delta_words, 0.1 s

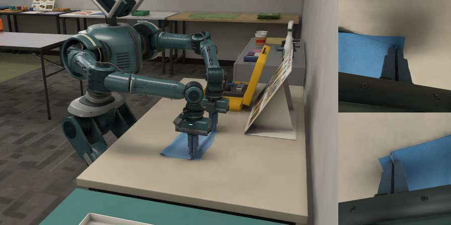R 75 573 1175, 0 100 0, -92 0 40, 2. L 166 578 1394, 0 100 0, 91 0 -41, 2. Base. Camera 598, 0 35 94, 100 1 0

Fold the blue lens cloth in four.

R right 0 open 26 L right 0 tipaway 0 open 26 B500500500
